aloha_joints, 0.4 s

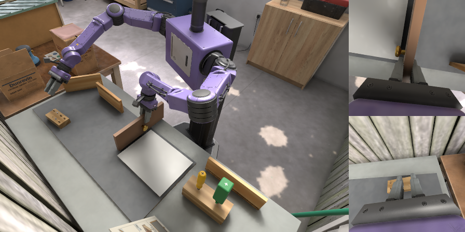R joints 103 38 55 73 94 16 9, 757 -207 920, 74 35 -57, 42 -91 0, 22. L joints 107 42 64 132 50 90 84, 388 121 856, 22 8 -97, 33 -95 0, 22. Torso joints 696. Base. Camera 614 773 1624, -35 -58 -74, -87 48 4
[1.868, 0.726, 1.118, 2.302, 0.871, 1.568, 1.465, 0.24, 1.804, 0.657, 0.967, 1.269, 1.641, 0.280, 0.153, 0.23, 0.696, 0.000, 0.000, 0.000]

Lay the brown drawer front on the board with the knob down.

[1.827, 0.801, 1.187, 2.252, 0.953, 1.424, 1.349, 0.00, 1.805, 0.658, 0.966, 1.271, 1.640, 0.279, 0.155, 0.23, 0.697, 0.000, 0.000, 0.000]
